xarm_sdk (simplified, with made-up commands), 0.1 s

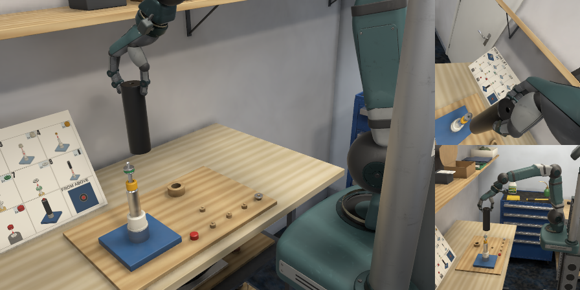R 530 217 407, 0 0 -100, 92 40 0, 42, tips 15 17 124, 21 74 125, 3 74 125. Base. Camera -250 625 665, 70 -57 -43, -65 -76 -5
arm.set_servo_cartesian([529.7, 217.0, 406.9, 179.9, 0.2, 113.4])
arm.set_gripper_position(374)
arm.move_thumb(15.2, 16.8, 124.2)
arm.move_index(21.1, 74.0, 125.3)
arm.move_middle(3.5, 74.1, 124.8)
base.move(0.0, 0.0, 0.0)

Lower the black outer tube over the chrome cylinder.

arm.set_servo_cartesian([527.0, 249.8, 413.3, 179.9, 0.3, 116.7])
arm.set_gripper_position(244)
arm.move_thumb(17.2, 42.9, 118.0)
arm.move_index(20.3, 56.6, 121.3)
arm.move_middle(4.0, 64.9, 122.1)
